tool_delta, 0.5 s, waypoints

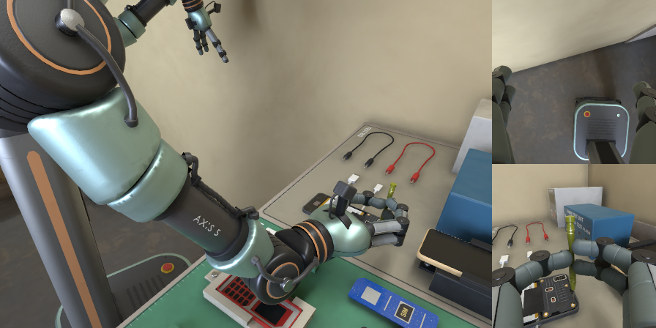R 226 316 407, 85 1 52, 52 -2 -85, 0, tips 0 -10 130, 12 6 131, -12 6 131. L -106 238 1104, 31 93 21, 55 0 -84, 126, tips 0 75 145, 12 -74 147, -12 -74 147. Base. Camera 398, 0 51 86, 100 0 0

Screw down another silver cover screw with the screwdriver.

R496500500t500516492i500482485m500481481 L500500500 B500500500
